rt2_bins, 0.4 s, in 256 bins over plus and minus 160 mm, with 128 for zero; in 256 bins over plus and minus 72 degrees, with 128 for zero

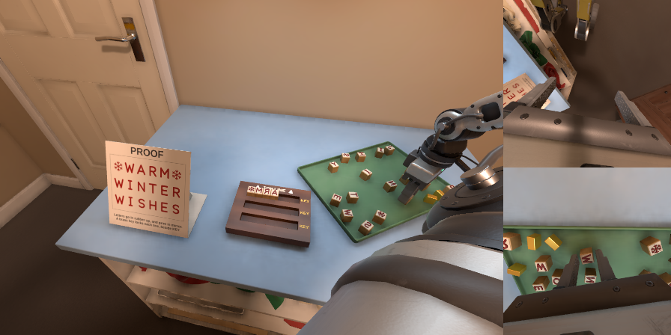R 159 -595 31, 1 0 -100, 3 100 0, 32. L 283 189 277, 0 0 -100, 0 100 0, 110. Base. Head -37 43. Camera 106 -50 473, 58 -44 -68, -61 -79 0

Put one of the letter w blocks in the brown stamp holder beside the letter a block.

0 128 128 128 128 128 128 227 128 128 128 128 128 128 0 128 128 128 128 128
